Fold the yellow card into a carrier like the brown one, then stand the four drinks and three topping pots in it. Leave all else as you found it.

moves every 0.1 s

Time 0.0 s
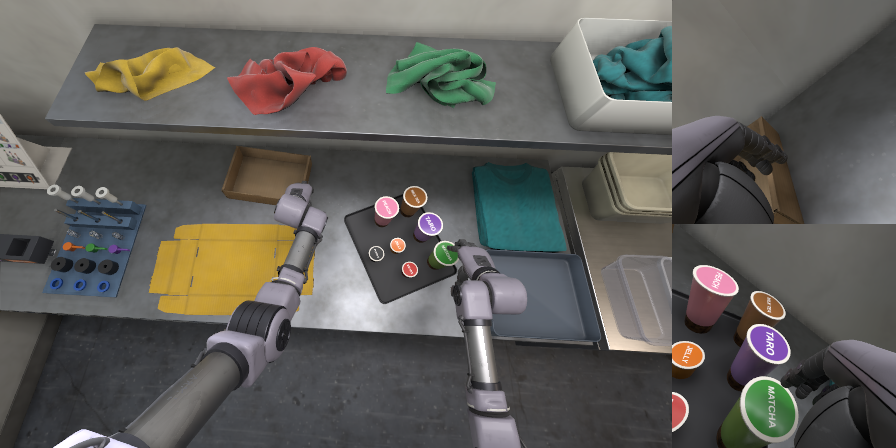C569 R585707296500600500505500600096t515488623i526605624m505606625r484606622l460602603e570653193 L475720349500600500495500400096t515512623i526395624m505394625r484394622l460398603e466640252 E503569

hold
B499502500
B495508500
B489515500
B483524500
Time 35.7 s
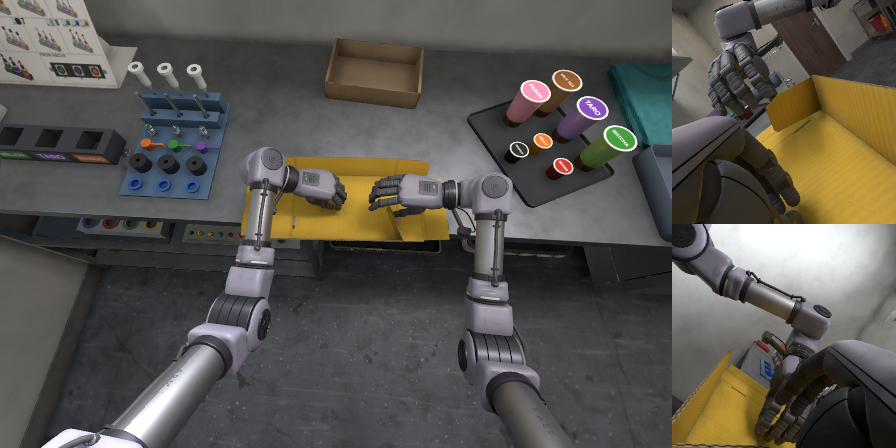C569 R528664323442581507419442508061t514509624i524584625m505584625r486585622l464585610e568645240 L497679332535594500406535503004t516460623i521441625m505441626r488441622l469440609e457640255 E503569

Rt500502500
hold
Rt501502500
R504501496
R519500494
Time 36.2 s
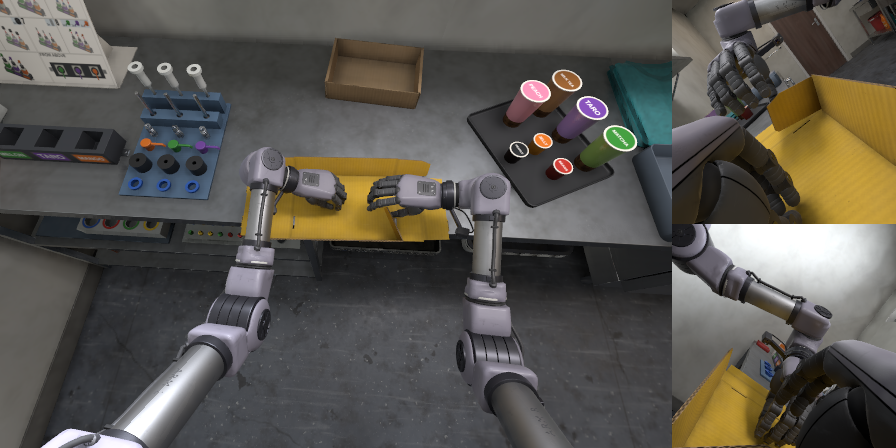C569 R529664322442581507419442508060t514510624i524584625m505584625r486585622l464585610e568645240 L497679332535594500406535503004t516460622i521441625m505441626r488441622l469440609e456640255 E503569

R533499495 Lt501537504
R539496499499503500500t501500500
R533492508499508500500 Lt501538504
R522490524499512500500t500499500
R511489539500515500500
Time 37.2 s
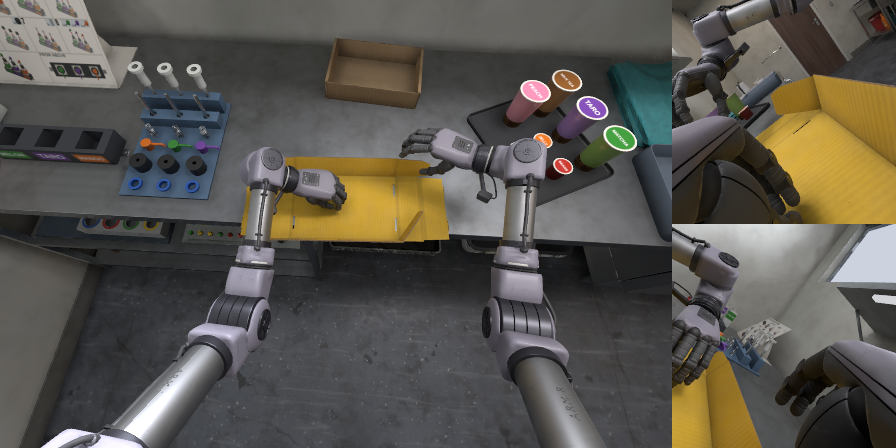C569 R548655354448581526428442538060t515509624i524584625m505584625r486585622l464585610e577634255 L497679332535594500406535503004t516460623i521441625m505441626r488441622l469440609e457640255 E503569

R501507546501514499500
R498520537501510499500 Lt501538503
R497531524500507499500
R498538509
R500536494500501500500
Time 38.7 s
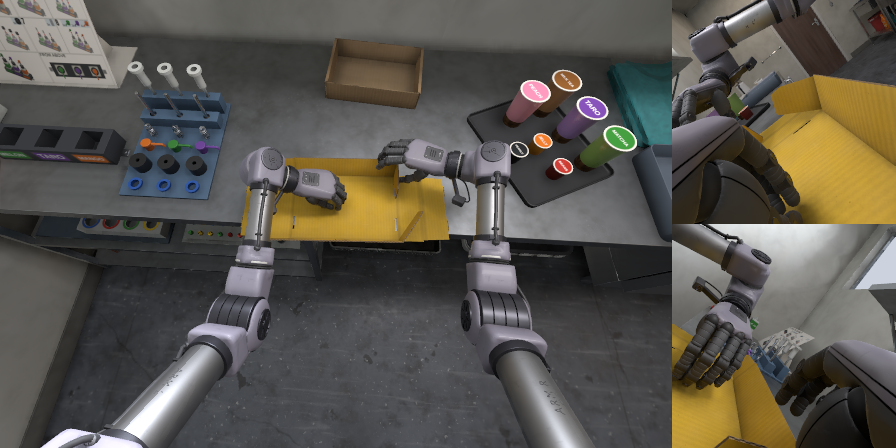C569 R533664350445581519423442526061t514508624i524584625m505584625r486585622l464585610e567635257 L497679332535594500406535503004t516460623i521441625m505441626r488441622l469440609e456640255 E503569

R482501497t502501500
R499501497
R520501498499503500500 Lt500536504
R535500499499505500500t500502500
R543497498500507500500 Lt500537505
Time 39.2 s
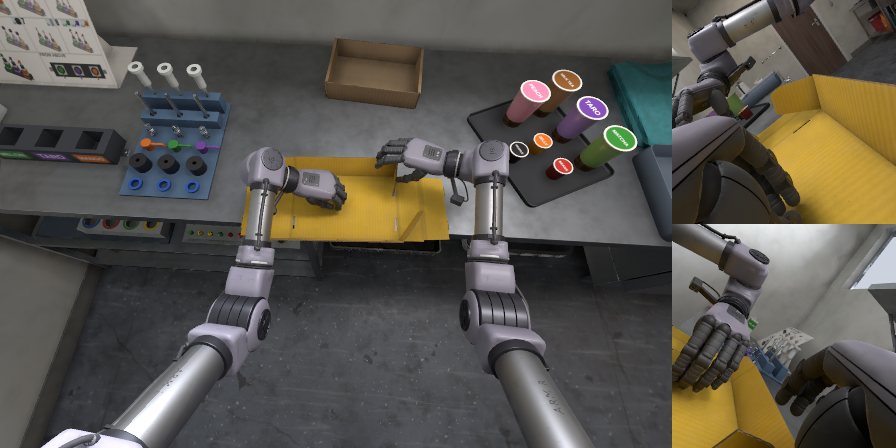C569 R536664350446581520424442528060t516509624i524584625m505584625r486585622l464585610e569634257 L497679332535594500406535503004t516460622i521441625m505441626r488441622l469440609e456640255 E503569

R544494492500506500500t499501500
R540494475500500501500t499500500 Lt500538504
R536495460500493501500
R534497452500489501500
R532499452500488501500
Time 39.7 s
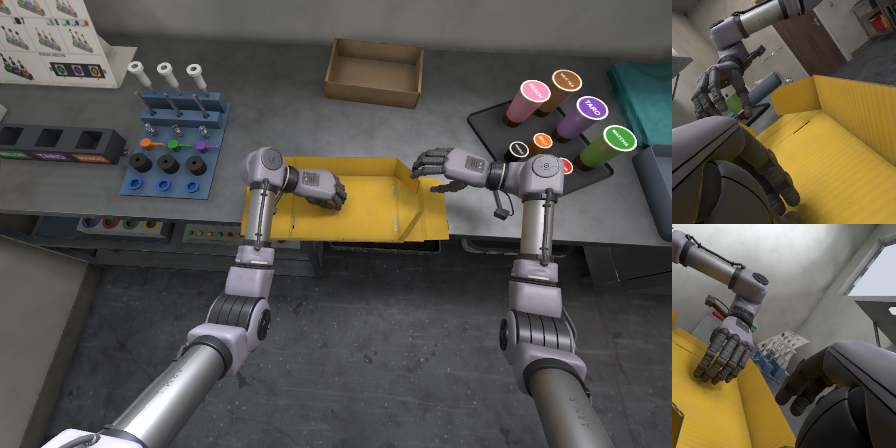C569 R557660338444581519423441525060t515510624i524584625m505584625r486585622l464585610e586636247 L497679332535594500406535503004t516460622i521441625m505441626r488441622l469440609e456640255 E503569

R532502451499488501500 Lt501538504
R533504451499488501500
R533506451499488502500 Lt501539504
R528507457500490502500
R517505472500494501500
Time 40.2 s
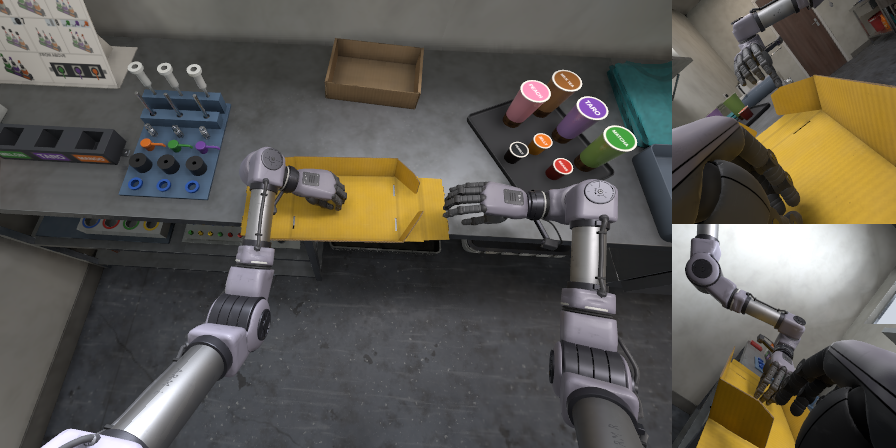C569 R573661315440580508421440509060t515510624i524584625m505584625r486585622l464585610e602633234 L497679332535594500406535503004t516461623i521441625m505441626r488441622l469440609e456640255 E503569

R505503489499497500500 Lt501538503
R499502497
Lt501537503
hold
hold
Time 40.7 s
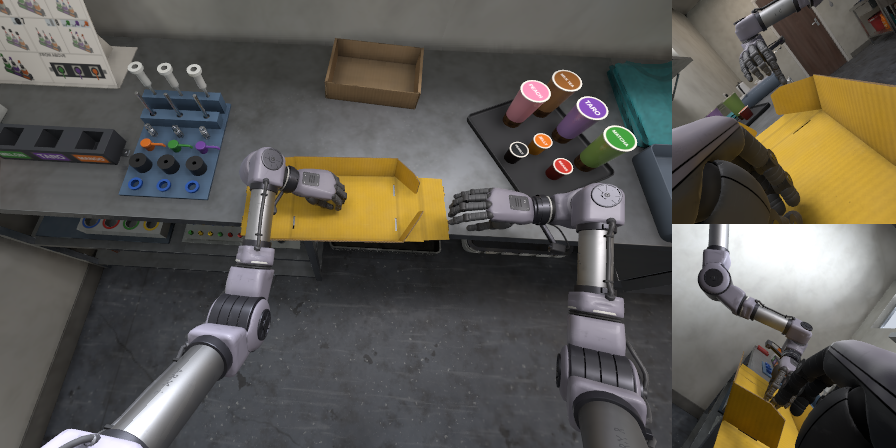C569 R575661313440580506421440508060t515510624i524584625m505584625r486585622l464585610e603633234 L497679332535594500406535503004t516460623i521441625m505441626r488441622l469440609e456640255 E503569

R499515496500500501500
R498534495500501503500
R494544494500501504500
R490543494500500503500
R484529496500500502500
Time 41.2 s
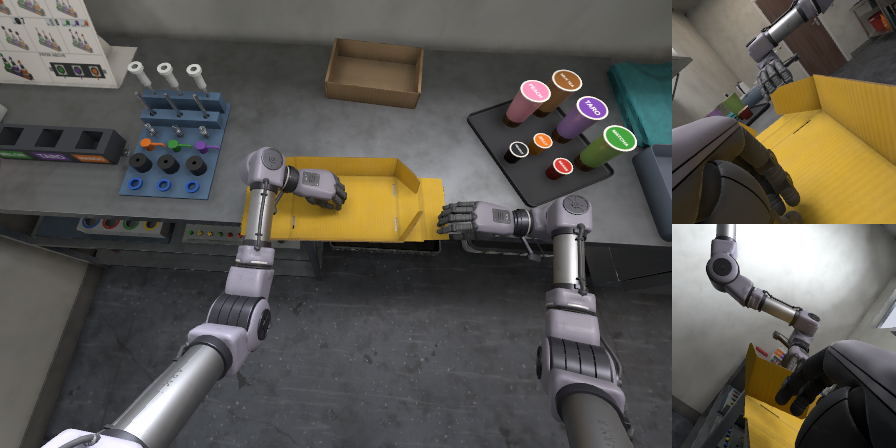C569 R572678312436577507424436508059t516510624i524584625m505584625r486585622l464585610e598635236 L497679332535594500406535503004t516460622i521441625m505441626r488441622l469440609e456640255 E503569

R477514498t499499500 Lt500538504
R474495499
R475479500500500500500
R480468502500500501500
R484462506500500503500
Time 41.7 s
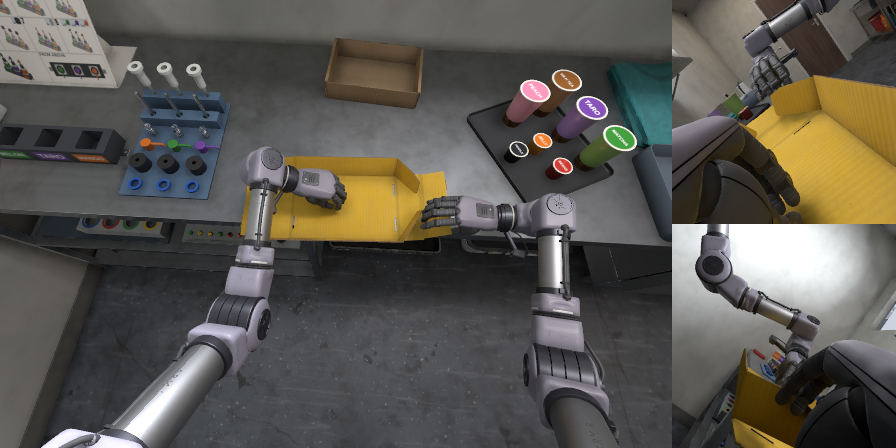C569 R560670314435576507424435508062t515507624i524584625m505584625r486585622l464585610e594639234 L497679332535594500406535503004t516461623i521441625m505441626r488441622l469440609e456640255 E503569

R484462511500500504500t499503500 Lt501537503
R482465516501500504500 Lt501536503
R477469519501500505500t499504500
R474473521500500505500 Lt501535503
R471479521500500505500
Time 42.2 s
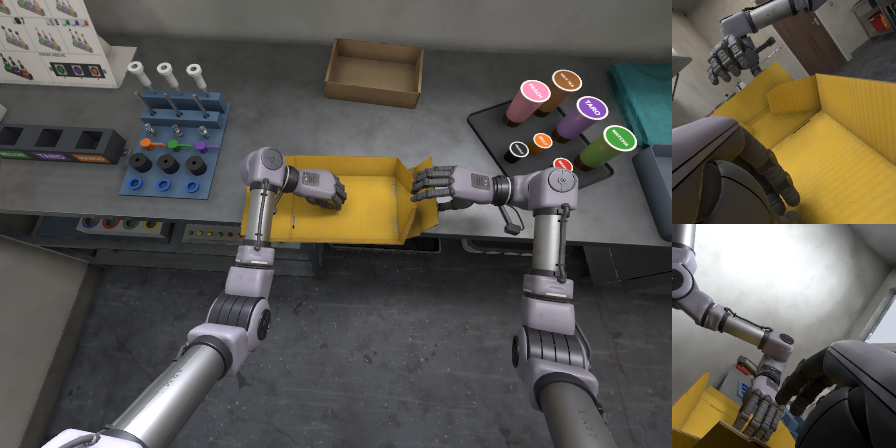C569 R550653325430571508430429508062t515507624i524584625m505584625r486585622l464585610e589638241 L497679332535594500406535503004t516460622i521441625m505441626r488441622l469440609e456640255 E503569

R468483520500500505500t499505500
R467488516501500505500t499505500 Lt501536504
R469494511501500504500t499505500
R472498506
R473501502 Lt501537505
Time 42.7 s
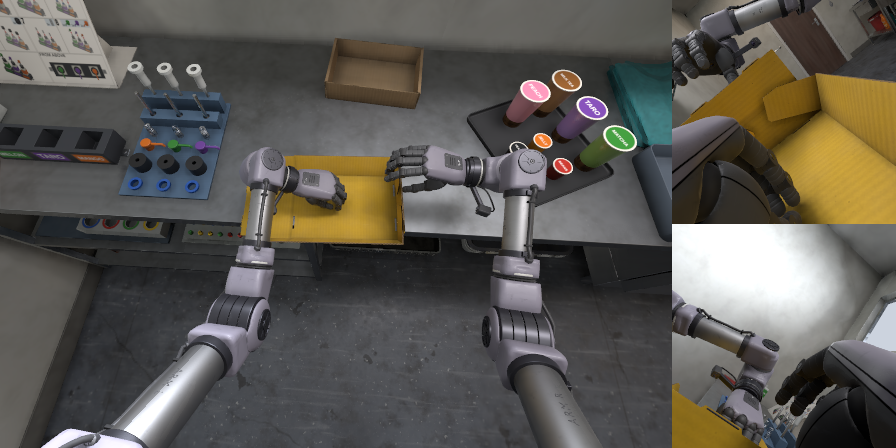C569 R534647333426566508434425507059t514510624i524584625m505584625r486585622l464585610e578637250 L497679332535594500406535503004t516461622i521441625m505441626r488441622l469440609e456640255 E503569

R475502500
R475503499
R475502499t500503500 Lt501536504
R474502498
R478503497t501503500
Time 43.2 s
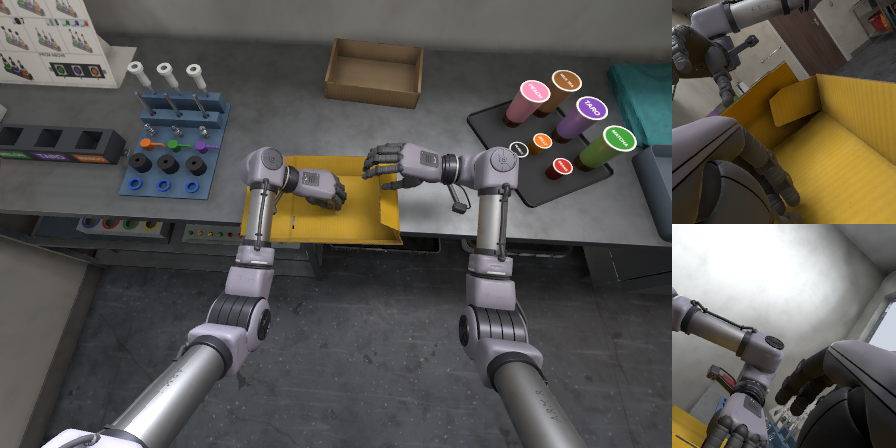C569 R523647334426567508434425506059t514510624i524584625m505584625r486585622l464585610e568639251 L497679332535594500406535503004t516461623i521441625m505441626r488441622l469440609e456640255 E503569

R483505496499500501500 Lt500537504
R494510496
R508516495t501498500
R516520495t501495501
R518523495t501491501 Lt500539503
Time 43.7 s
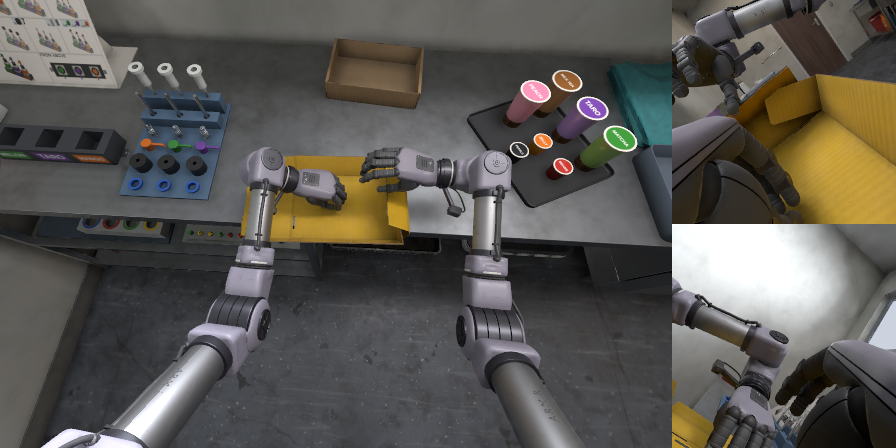C569 R522651334425566508434425507052t515518624i524584625m505584625r486585622l464585610e567639250 L497679332535594500406535503004t516460623i521441625m505441626r488441622l469440609e456640255 E503569

R512518495t501490500 Lt500539503
Rt501489500
Rt501488499
Rt501488499
Rt501488499
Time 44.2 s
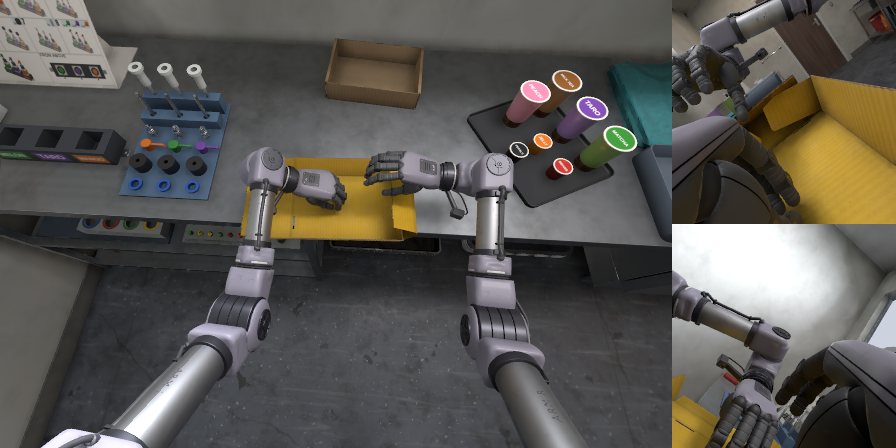C569 R525655334425566508434425506058t515511624i524584625m505584625r486585622l464585610e569639251 L497679332535594500406535503004t516460623i521441625m505441626r488441622l469440609e456640255 E503569

hold
Rt501490500
R502505495t501495500i500499500m500499500r500499500
R514500495499500497500t500503500i500495500m500495500r500496500l501497500
R531494494499500493500r500495500l501496500
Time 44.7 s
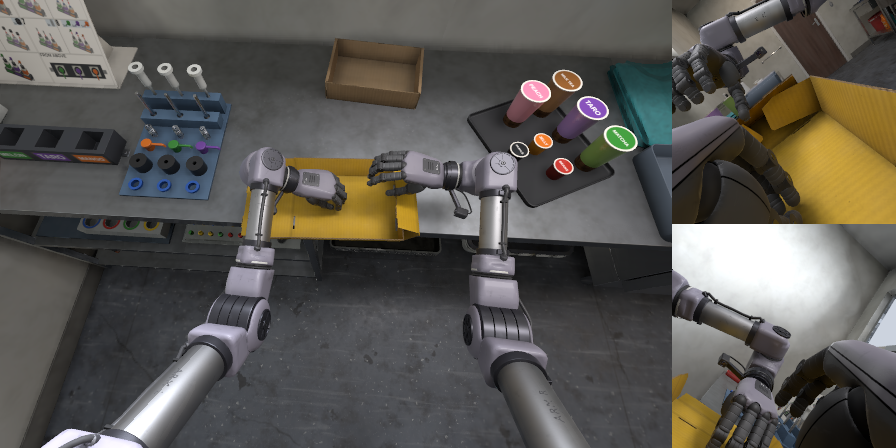C569 R528654334428568508432427507056t515511624i524581625m505582625r486582622l464583610e570639251 L497679332535594500406535503004t516460622i521441625m505441626r488441622l469440609e457640255 E503569

R542489494499500491500t500505500i500496500m500495500r500495500 Lt499539504
R545489494498500490500m500499500l501497500
R545491494498500490500t501513499i499493499m500496499
R546494495498500491500t502522496i499488498m500494498
R546499495499500491500t500499500i500501500m500499500 Lt500537502
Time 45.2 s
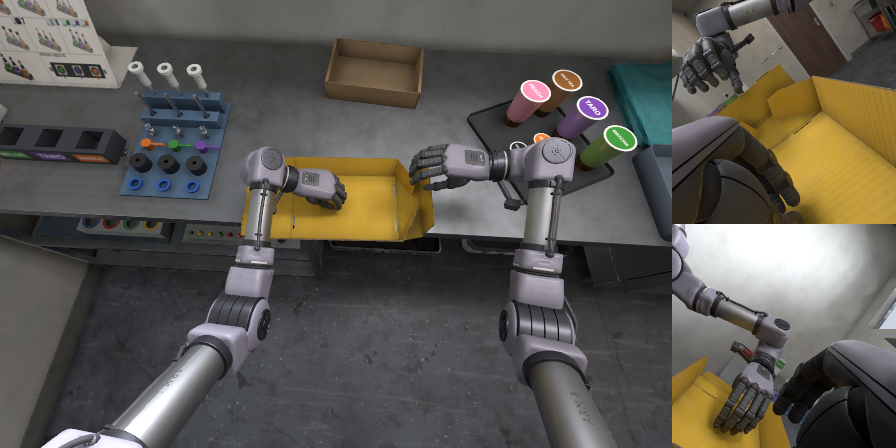C569 R551649333440580506421440508029t516528623i523571624m505575624r486579622l465579610e584633251 L497679332535594500406535503004t516460624i521441625m505441626r488441622l469440609e456640255 E503569

R545505495499500492500m500502501 Lt500536502
R543510495499500492500 Lt500535503
R541514495499500492500m500502500 Lt500534504
R531525496499500494500
R519536496499500495500
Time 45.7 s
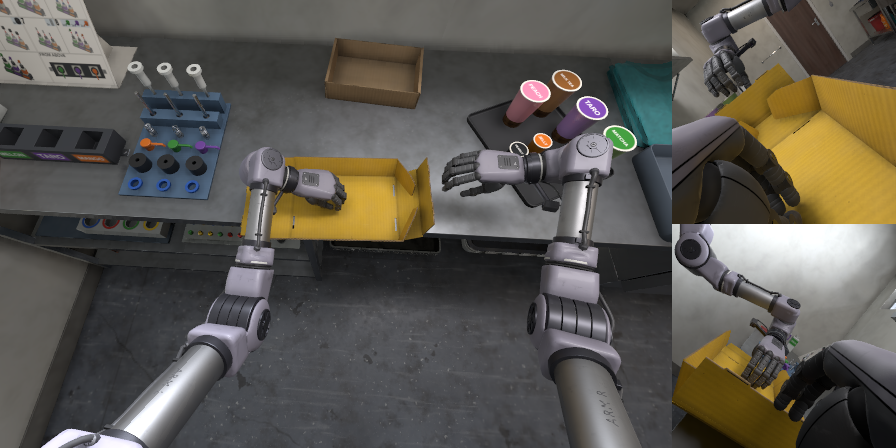C569 R571655332450586506414450509048t515516624i523578625m505578625r486579622l465579610e593627253 L497679332535594500406535503004t516460622i521441625m505441626r488441622l469440609e456640255 E503569

R506530496499500497500
hold
R500503497 Lt501535504
hold
hold
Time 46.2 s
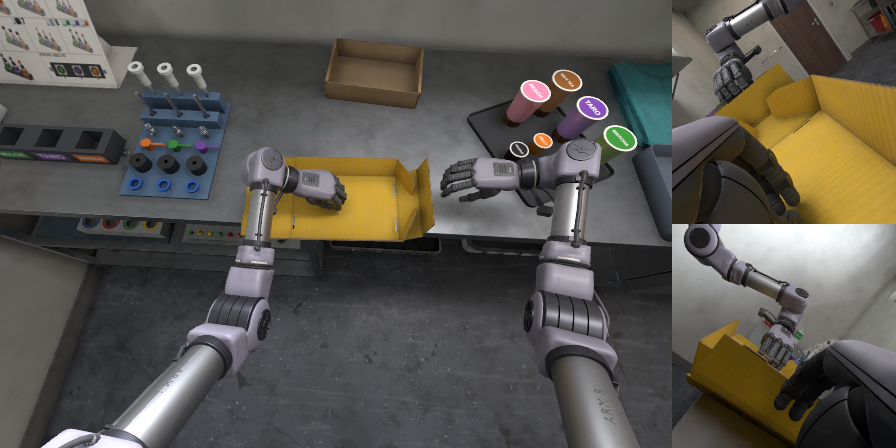C569 R573662332452588506413452509048t515515624i523578625m505579625r486579622l465579610e592627254 L497679331535594500406535503004t516460622i521441625m505441626r488441622l469440609e456640255 E503569

R487501497 Lt501536505
R472499498
R462497499 Lt501537505
R462494498 Lt501537504
R463493497 Lt501538504
